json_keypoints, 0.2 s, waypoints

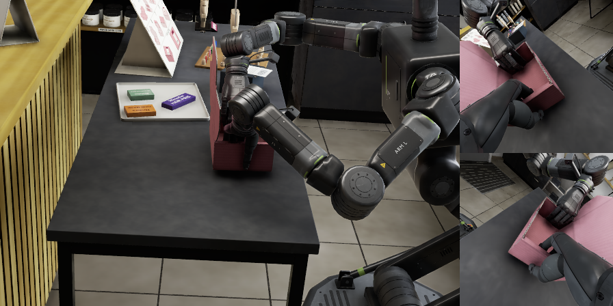R 498 -41 847, 0 0 -100, -3 100 0, 16, tips 16 36 123, 22 55 126, 4 78 124, -12 62 121, -28 64 109. L 496 169 841, -1 0 -100, -2 100 0, 5, tips 16 -38 123, 21 -57 125, 4 -58 124, -12 -58 121, -27 -57 110. Base. Camera 657 1730 1614, -7 -90 -43, -100 4 7
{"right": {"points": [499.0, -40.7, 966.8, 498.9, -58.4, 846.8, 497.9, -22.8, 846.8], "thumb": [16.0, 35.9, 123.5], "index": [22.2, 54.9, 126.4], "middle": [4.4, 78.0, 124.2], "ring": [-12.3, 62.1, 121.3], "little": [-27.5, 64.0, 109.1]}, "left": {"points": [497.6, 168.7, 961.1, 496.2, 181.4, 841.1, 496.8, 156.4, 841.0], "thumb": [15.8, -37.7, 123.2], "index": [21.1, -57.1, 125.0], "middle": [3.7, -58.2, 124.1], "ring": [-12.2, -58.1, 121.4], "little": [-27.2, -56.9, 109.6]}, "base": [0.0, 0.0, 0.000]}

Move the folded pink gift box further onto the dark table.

{"right": {"points": [497.8, -40.4, 966.8, 497.8, -51.2, 846.9, 497.1, -30.5, 846.8], "thumb": [16.9, 49.3, 118.6], "index": [20.3, 40.9, 120.9], "ring": [-12.3, 62.6, 121.4], "little": [-27.6, 64.0, 109.1]}, "left": {"points": [496.6, 168.9, 961.2, 495.7, 179.2, 841.2, 496.5, 159.3, 841.2], "thumb": [16.8, -52.1, 118.0], "index": [20.1, -49.1, 122.4], "middle": [3.9, -56.1, 122.9], "ring": [-12.1, -56.9, 120.9], "little": [-26.7, -54.8, 108.9]}, "base": [33.4, -5.3, 0.082]}
